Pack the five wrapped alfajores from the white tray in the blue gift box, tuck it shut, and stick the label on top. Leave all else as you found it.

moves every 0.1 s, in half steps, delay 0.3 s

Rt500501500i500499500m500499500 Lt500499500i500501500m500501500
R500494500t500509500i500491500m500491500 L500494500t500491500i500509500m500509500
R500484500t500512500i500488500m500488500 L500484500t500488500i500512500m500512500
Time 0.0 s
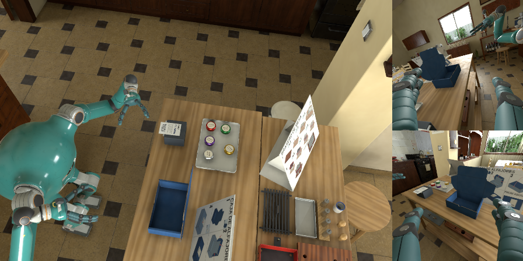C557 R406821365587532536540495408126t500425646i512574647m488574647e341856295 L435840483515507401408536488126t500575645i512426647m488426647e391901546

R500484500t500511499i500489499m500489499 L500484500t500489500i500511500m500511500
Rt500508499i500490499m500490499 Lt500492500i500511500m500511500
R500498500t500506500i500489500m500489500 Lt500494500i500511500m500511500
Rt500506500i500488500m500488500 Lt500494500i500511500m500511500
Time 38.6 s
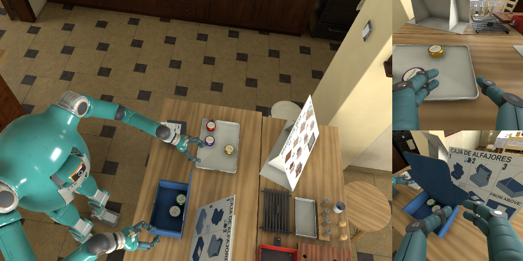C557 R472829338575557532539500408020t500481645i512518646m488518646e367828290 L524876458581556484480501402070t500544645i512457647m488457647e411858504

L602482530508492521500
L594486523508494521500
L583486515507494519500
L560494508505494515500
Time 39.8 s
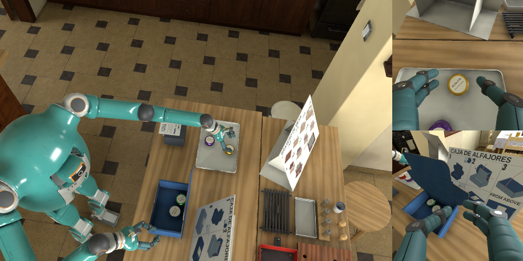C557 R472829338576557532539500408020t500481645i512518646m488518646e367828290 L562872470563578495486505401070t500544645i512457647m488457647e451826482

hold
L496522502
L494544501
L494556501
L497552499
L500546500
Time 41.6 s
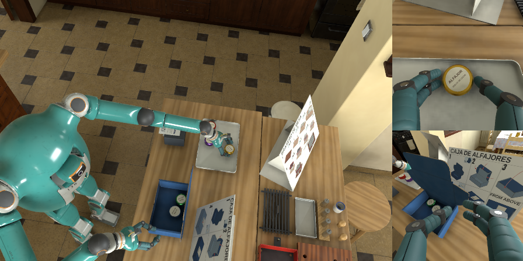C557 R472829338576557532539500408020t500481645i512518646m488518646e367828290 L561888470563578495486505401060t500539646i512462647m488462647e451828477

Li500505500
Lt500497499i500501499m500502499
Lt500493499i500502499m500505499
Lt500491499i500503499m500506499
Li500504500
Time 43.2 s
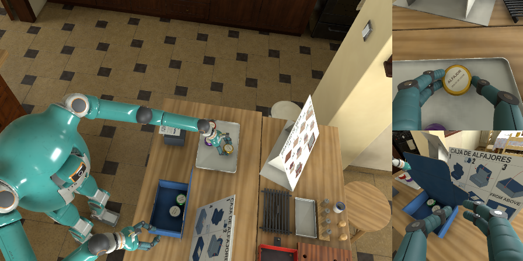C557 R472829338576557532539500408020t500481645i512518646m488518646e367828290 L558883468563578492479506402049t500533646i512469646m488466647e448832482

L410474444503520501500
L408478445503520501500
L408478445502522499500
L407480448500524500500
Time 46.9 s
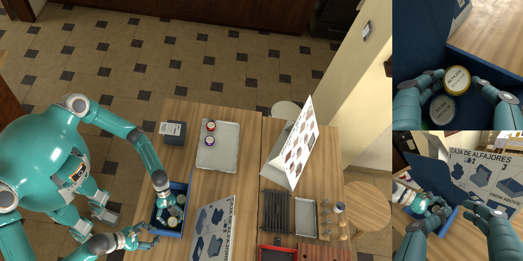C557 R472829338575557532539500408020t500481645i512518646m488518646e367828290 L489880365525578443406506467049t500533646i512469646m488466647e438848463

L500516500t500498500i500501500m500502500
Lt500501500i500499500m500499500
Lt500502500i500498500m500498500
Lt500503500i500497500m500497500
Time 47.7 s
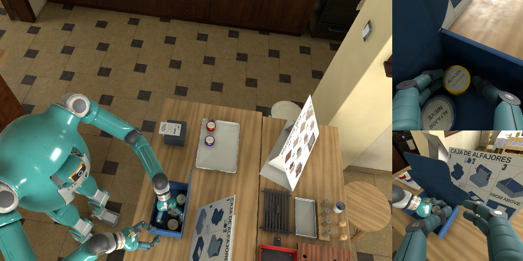C557 R472829338576557532539500408020t500481645i512518646m488518646e367827290 L489887365525578443406506467054t500536646i512466647m488463647e436851463

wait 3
L499478503500492500500
L498454510501484502500
L497432526504476503500
L494422547506468504500t500504500i500496500m500496500e512488521
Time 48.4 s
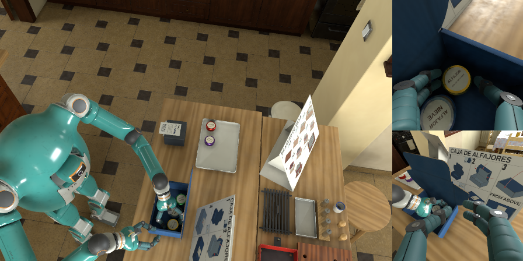C557 R472829338575557532539500408020t500481645i512518646m488518646e367828290 L489887366525578443406506467060t500539646i512462646m488461647e436851463

L493428572507464505500t500505500i500494500m500495500e509490536
L495446594506464508500i500495500e503496546
L498464604506466508500e496500555
L500478609506468508500
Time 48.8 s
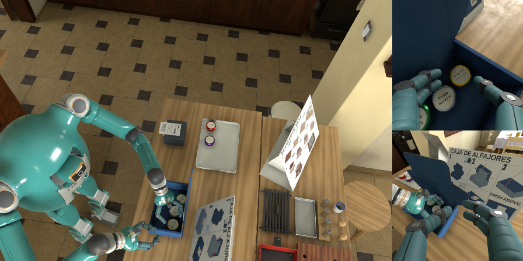C557 R472829338576557532539500408020t500481645i512518646m488518646e367828290 L488874371533580449413505452061t500540646i512461647m488461647e437849465

L504488612506470508500t500501500
L509496612507470510500
L517502610507470510500
L523506609506470508500
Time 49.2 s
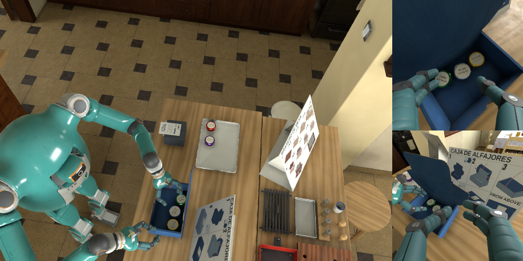C557 R472829338575557532539500408020t500481645i512518646m488518646e367828290 L488866390539583460425503433069t500544646i512457647m488457647e437849477

L530508606507468510500e490488552
L538510604507466510500
L547510599509466509500
L552514597509466509500
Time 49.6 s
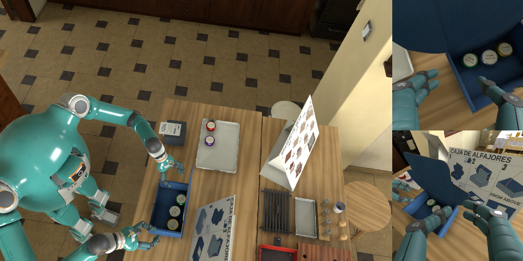C557 R472829338576557532539500408020t500481645i512518646m488518646e367828290 L490865414541587473442502419070t500544646i512457646m488457647e433849489

L558512594508464507500
L561512592508462507500
L565510591507462505500e520474508
L565510591506462504500
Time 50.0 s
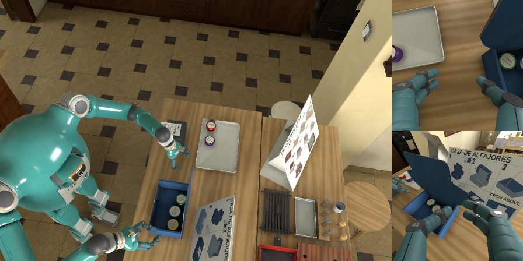C557 R472829338575557532539500408020t500481645i512518646m488518646e367827290 L499868437539591488463503407070t500544646i512457646m488457647e432846496

L564508593506462504500
L561504592505462502500
L557502597504462498500
L553500599503462496500
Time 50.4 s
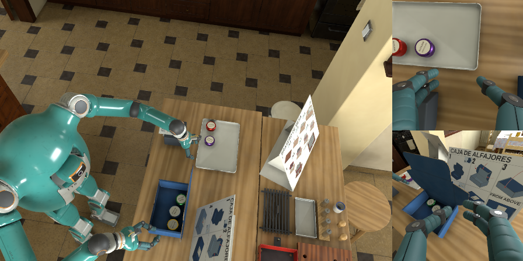C557 R472829338575557532539500408020t500481645i512518646m488518646e367828290 L512870457536593503490506401070t500544646i512457646m488457647e436841498

L550498600501464497500
L545498600500464496500e520464504
L541500596499466494500e518464505
L535502583499470494500e518468500
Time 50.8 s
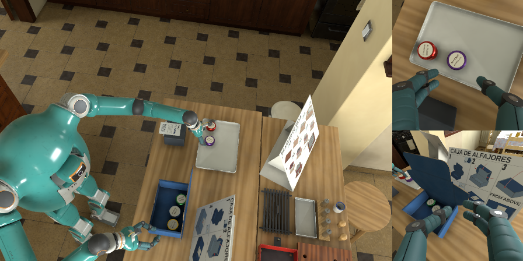C557 R472829338576557532539500408020t500481645i512518646m488518646e367828290 L525871478532594515518509402070t500544646i512457646m488457647e440836498

L523508560500478496500e514480497
L514510538501486497500
L507508519
L504504507499498498500
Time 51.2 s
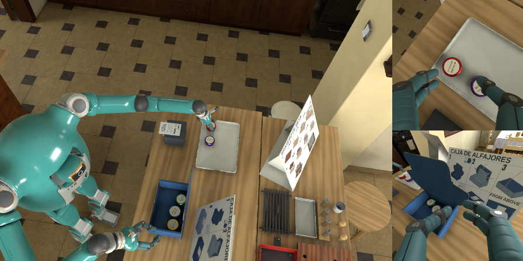C557 R472828338576557532539500408020t500481645i512518646m488518646e367827290 L534871499529593522543508410070t500544646i512457646m488457647e444828498

L501502502500498500500
hold
L500500500
hold
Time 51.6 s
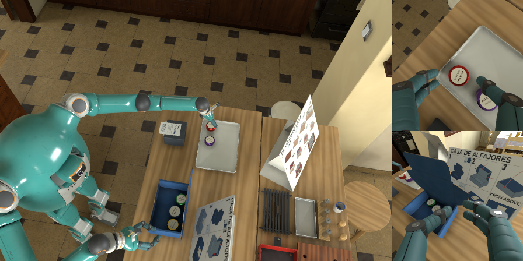C557 R472829338576557532539500408020t500481645i512518646m488518646e367827290 L537873507529593524551506414070t500544646i512457646m488457647e445826497

L500502500
L500520500
L500542500
L500554500
L500552500
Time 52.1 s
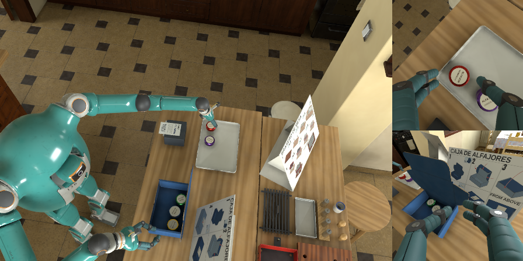C557 R472829338576557532539500408020t500481645i512518646m488518646e367827290 L537873507528593525552507415070t500544646i512457646m488457647e446826497

L499544498
L499534498
L500518500
hold
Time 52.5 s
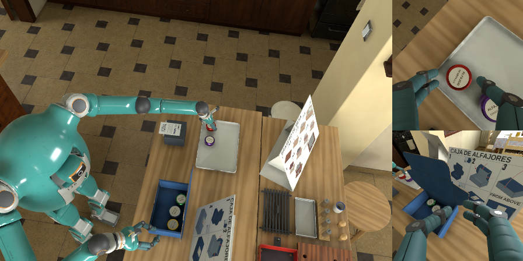C557 R472829338575557532539500408020t500481645i512518646m488518646e367827290 L537883507528593525552507415070t500544646i512457646m488457647e445829495

L502500499
Lt500496500i500504500m500504500
L500500500t500495500i500505500m500505500
Li500505500
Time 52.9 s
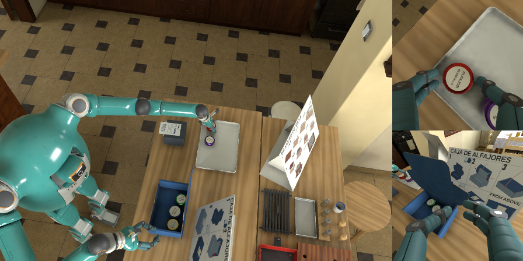C557 R472829338576557532539500408020t500481645i512518646m488518646e367827290 L536888507528593525552507415070t500544646i512457646m488457647e445830494

Lt500495500i500505500m500505500
Lt500495500i500505500m500505500
Lt500495500i500505500m500505500
Lt500495500i500505500m500505500
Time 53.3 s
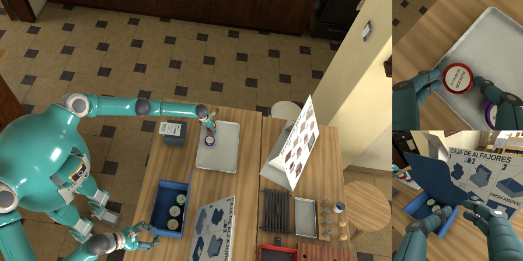C557 R472829338576557532539500408020t500481645i512518646m488518646e367827290 L537888507528593525552507415062t500540646i512461647m488461647e445830493

Lt500495500i500505500m500505500
Lt500499500i500501500m500501500
Lt500495499i500503500m500503499
Lt500492498i500505499m500505499
hold
Li500506499m500506499
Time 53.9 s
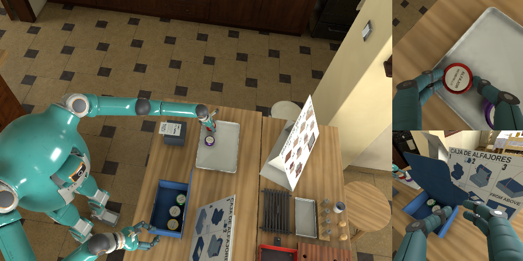C557 R472829338576557532539500408020t500481645i512518646m488518646e367827290 L537888507528593525552507415052t500536646i512466647m488466647e445830493

Lt500493499
hold
L499496498500502500500
L496480488500508500500
L491462473499516498500
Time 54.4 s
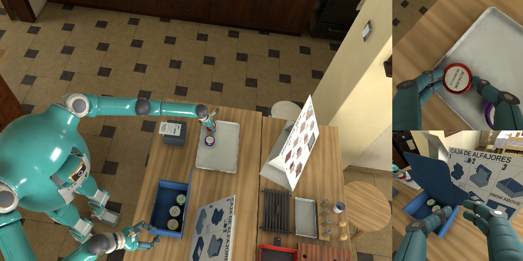C557 R472829338576557532539500408020t500481645i512518646m488518646e367827290 L537888507528593525552507415050t500534645i512467647m488467647e445830493

L479458444497526499500
L465466417496532500500
L459474400496534500500
L458478398493534499500e477526512
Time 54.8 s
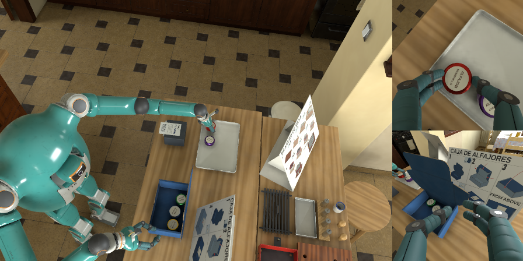C557 R472829338576557532539500408020t500481645i512518646m488518646e367827290 L535882502531592522544506411049t500534645i512467646m488467647e443832496

L456472401490534498500e479520512
L451466406489534496500e480518510
L447466406492528497500e485520501
L445470407496520497500e492518488
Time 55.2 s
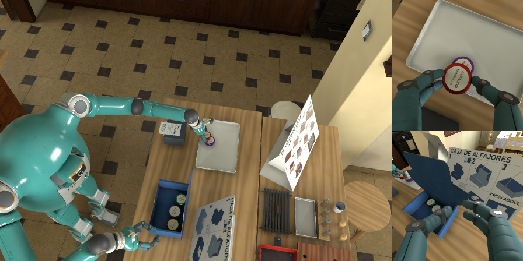C557 R472829338575557532539500408020t500481645i512518646m488518646e367828290 L527877481536593510521502402049t500534645i512467646m488467647e437838500

L446480404499514498500e497518477
L447480401500510500500e504516467
L447488401501508502500e508516458
L447492401503508501500e510516453
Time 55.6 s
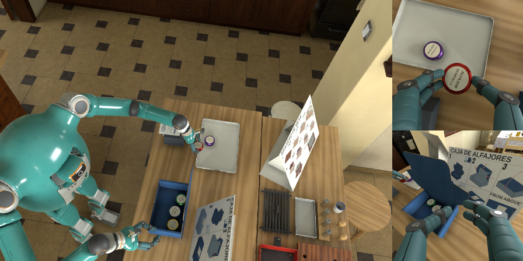C557 R471829338575557532539500408020t500481645i512518646m488518646e367828290 L517871464539592500504498400049t500534645i512467646m488467647e434842500

L448492399504508500500e511512445
L448494399504506500500e512512438
L448494399503506501500e512510434
L448500399504506503500e510508430
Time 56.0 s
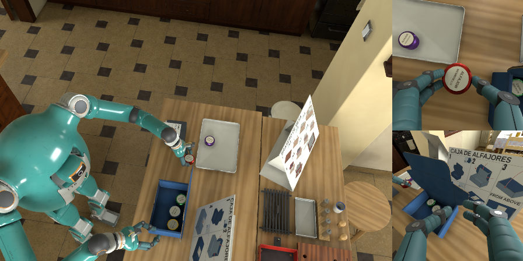C557 R472829338575557532539500408020t500481645i512518646m488518646e367828290 L504867440540592498496500400049t500534645i512467646m488467647e435846492

L449500401505506502500e510504426
L449502402505506502500e507502423
L452506408e501502426
L459506418503504501500
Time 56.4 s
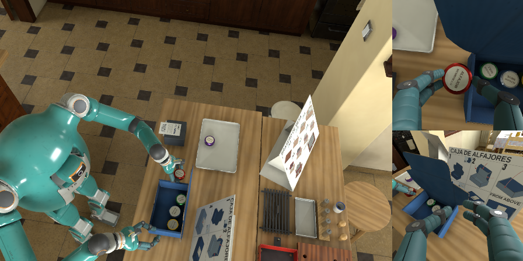C557 R472829338575557532539500408020t500481645i512518646m488518646e367828290 L494867420539592499492502400049t500534645i512467646m488467647e437848478

L471510441503504501500
L480514465
L492510484
L496504493
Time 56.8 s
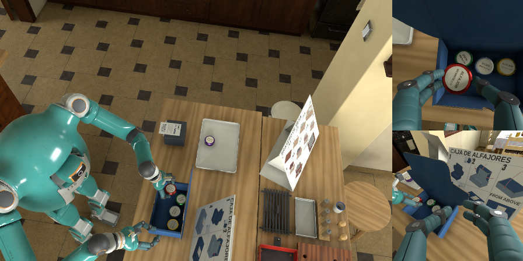C557 R472828338576557532539500408020t500481645i512518646m488518646e367827290 L483868399538592501488506401049t500534645i512467646m488467647e438848462

hold
hold
hold
L499520498
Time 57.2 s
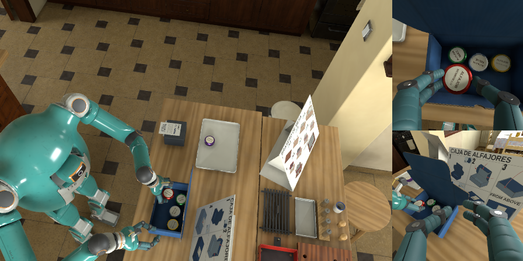C557 R472829338575557532539500408020t500481645i512518646m488518646e367827290 L481870395538593501488506401049t500534645i512467646m488467647e437849458

L498538496
L498548496
L499548498
L499550498e489512510
L499548498
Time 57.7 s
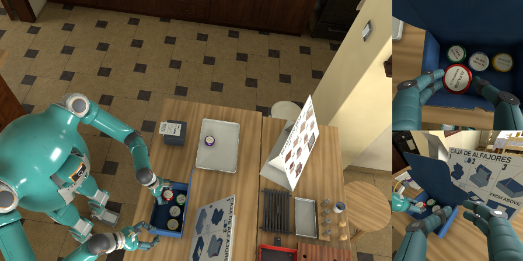C557 R472829338576557532539500408020t500481645i512518646m488518646e367827290 L481872395538593501488506401049t500534645i512467646m488467647e435850458

L500540500
L500530500500500500500t500495499i500504499m500505499
L498516501t500498500i500501500m500502500
Lt500501500i500499500m500499500
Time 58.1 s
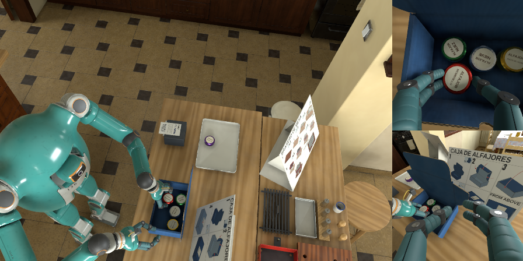C557 R472829338575557532539500408020t500481645i512518646m488518646e367828290 L481884395538593502488507401049t500534645i512467646m488467647e433853460

L500502500t500502500i500498500m500498500
Lt500503500i500496500m500496500
Lt500504500i500495500m500495500
Lm500497500
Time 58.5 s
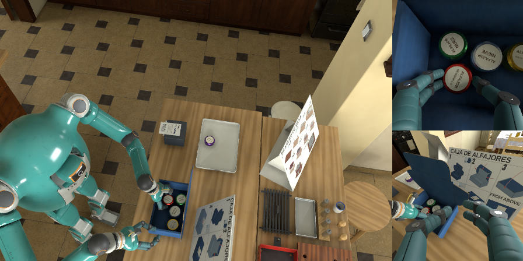C557 R472828338576557532539500408020t500481645i512518646m488518646e367827290 L481888395538592502488507401051t500535646i512467646m488466647e431855460

hold
hold
hold
L501478502
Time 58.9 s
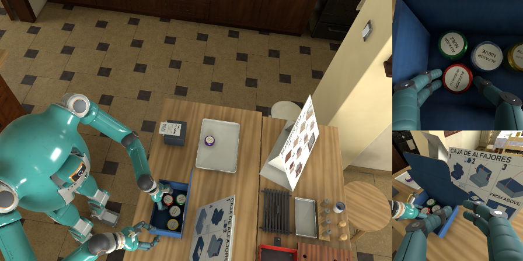C557 R472829338575557532539500408020t500481645i512518646m488518646e367828290 L481888395538593502488507401059t500539646i512462646m488462647e431855460

L503454501
L508428503496500497500
L516414510491502495500t500504500i500496500m500496500e527476509
L537416529484506490500t500506500i500495500m500495500e524478539
L552434550478508486500t500505500e512490565
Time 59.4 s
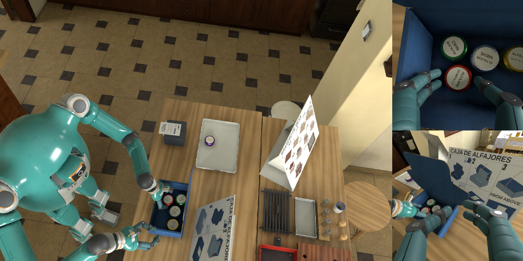C557 R472829338575557532539500408020t500481645i512518646m488518646e367827290 L481885395538592502488507401060t500539646i512462646m488462647e433853460

L555462575477504489500e497500584
L550486591482500495500e488504589
L544492599488496499500e484500581
L537494602493492504500m500499500e485496572
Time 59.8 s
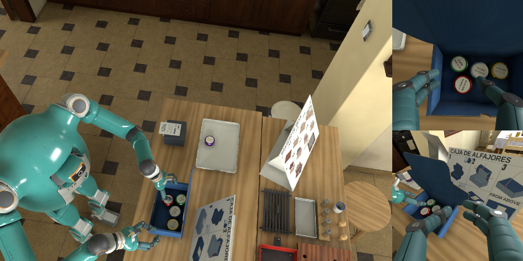C557 R472828338576557532539500408020t500481645i512518646m488518646e367827290 L487868399543590492485499401068t500543646i512458646m488458647e437850467

L534494604495490507500e487492564
L534498606497488508500e490488556
L536500605500486509500e494484550
L539498601501484511500e499478543
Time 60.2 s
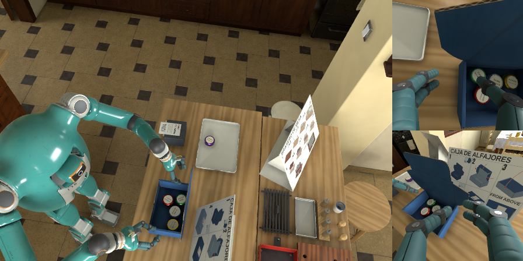C557 R472828338576557532539500408020t500481645i512518646m488518646e367828290 L498864421545587482487486402070t500545646i512457646m488457647e434850485

L543502599504484512500
L549504599505484511500
L553508594505482511500
L560510589507482510500
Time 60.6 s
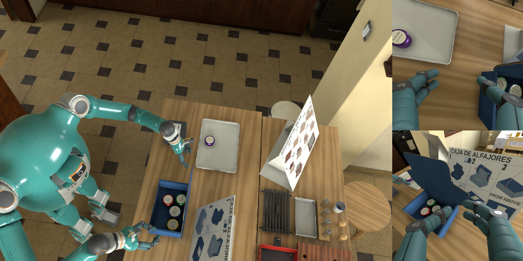C557 R472828338576557532539500408020t500481645i512518646m488518646e367828290 L506863443541590485498484401070t500545646i512457646m488457647e433846496

L567516585509480509500
L570520579508478507500
L569524566508478507500
L562526554507482505500
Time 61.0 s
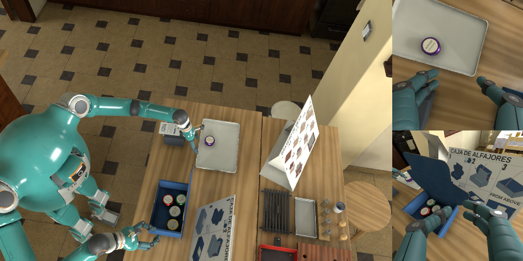C557 R472829338576557532539500408020t500481645i512518646m488518646e367828290 L517865464534594493511488401070t500545646i512457646m488457647e436840500

L544524534504484504500
L525520519503488501500
L512512507502494499500
L505506502
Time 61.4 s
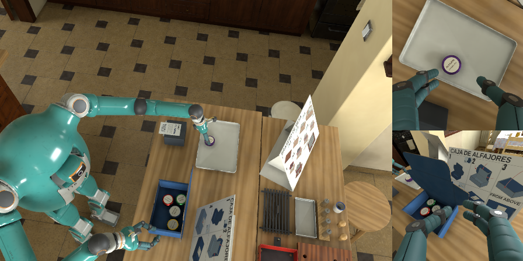C557 R472829338576557532539500408020t500481645i512518646m488518646e367828290 L530869478529596502525494403070t500545646i512457646m488457647e444832495

L502502499500498500500
hold
hold
L501522502
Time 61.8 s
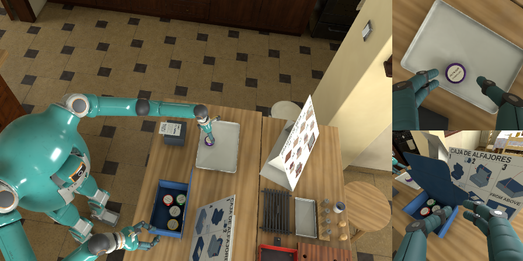C557 R472829338576557532539500408020t500481645i512518646m488518646e367828290 L534873482528596505532496405070t500545646i512457646m488457647e446830492

L501546502
L499558503
L501554502
L500546500
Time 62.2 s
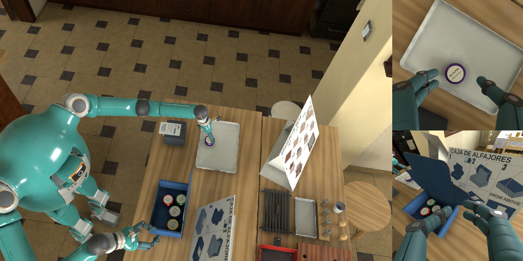C557 R472828338576557532539500408020t500481645i512518646m488518646e367827290 L535875482528596505532496406070t500545646i512457646m488457647e446830492

L500536500
L500520500
L500508500
hold
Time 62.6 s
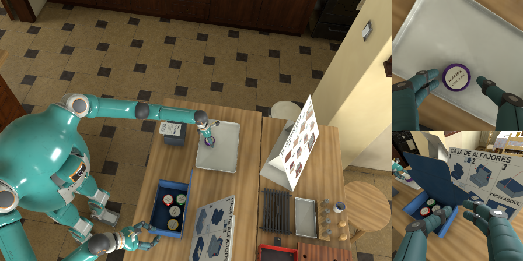C557 R472829338575557532539500408020t500481645i512518646m488518646e367828290 L535886482527596505533496406070t500545646i512457646m488457647e445834490

Lt500496500i500504500m500504500
Lt500495500i500505500m500505500
Lt500495500i500505500
Lt500495500i500505500m500505500
Lt500495500i500505500m500505500
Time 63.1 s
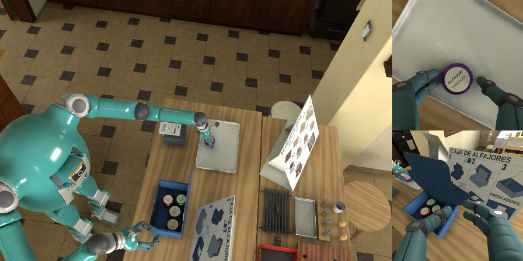C557 R471829338576557532539500408020t500481645i512518646m488518646e367828290 L535889483527596505532496405069t500544646i512458646m488457647e444834489

Lt500495500i500505500m500505500
Lt500495500i500505500m500505500
Lt500499500i500500501m500505500
Lm500505500
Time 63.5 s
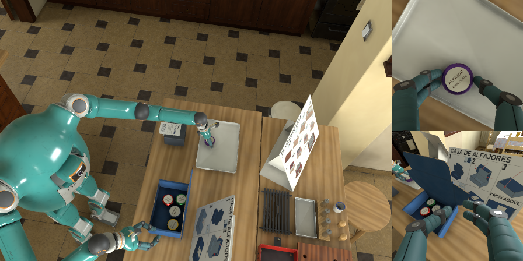C557 R471829338575557532539500408020t500481645i512518646m488518646e367828290 L535889483527596506532496405060t500538646i512463646m488460646e444834489

Lt500501500m500505500
Li500500499m500505500
Lt500499499i500501499m500500501
Lt500495499i500503499m500501500
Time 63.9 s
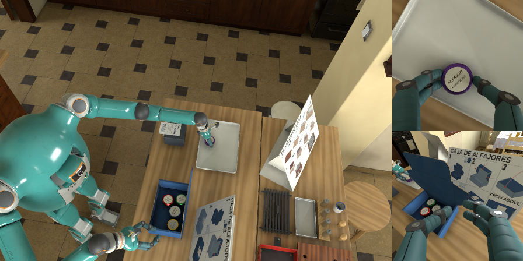C557 R472829338576557532539500408020t500481645i512518646m488518646e367828290 L535889482527596505532496405054t500536646i512464647m488465646e444834489

Lt500491498i500506499m500504499
Lt500492499
Lm500505499
hold
Li500506500
